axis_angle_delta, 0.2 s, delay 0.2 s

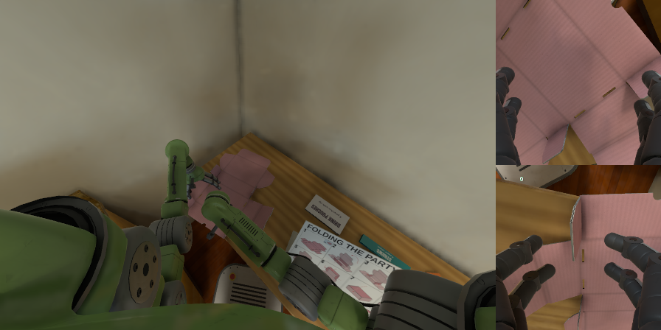R 310 133 103, 8 -3 -100, 38 93 0, 63, tips 18 -44 147, 18 35 147, -18 38 147, -18 -35 147. L 445 282 130, -10 -24 -97, -40 90 -18, 126, tips 18 74 146, 18 -74 146, -18 -74 147, -18 74 147. Base. Camera 106 14 842, 59 9 -80, 16 -99 0

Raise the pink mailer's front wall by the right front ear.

right position: -0.1 0.0 -3.1; rotation: -0.95 0.09 -0.29 0.1; gripper: 4.8; thumb: 0.0 1.2 -0.1; index: 0.0 -1.2 -0.2; middle: 0.0 -1.5 -0.2; ring: 0.0 1.3 -0.2
left position: 0.0 0.0 0.0; rotation: 0.22 0.48 0.85 0.1; thumb: 0.0 0.0 0.1; index: 0.0 0.0 0.1; middle: 0.0 0.0 0.0; ring: 0.0 0.0 0.0
base: 0.0 0.0 0.0
